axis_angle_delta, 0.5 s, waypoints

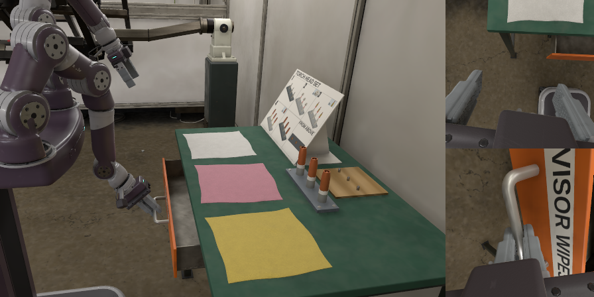R 354 -12 733, 65 0 -76, 76 0 65, 12. L 296 367 1076, 47 3 -88, -12 -99 -9, 94. Base. Camera 343 -1031 1414, 20 89 -41, 98 -20 4

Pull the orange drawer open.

right position: -0.4 0.1 0.0; rotation: 0.71 0.57 -0.41 0.4; gripper: 0.0
left position: -0.1 0.0 0.0; rotation: 0.44 -0.86 -0.27 0.1
base: 0.0 0.0 0.0
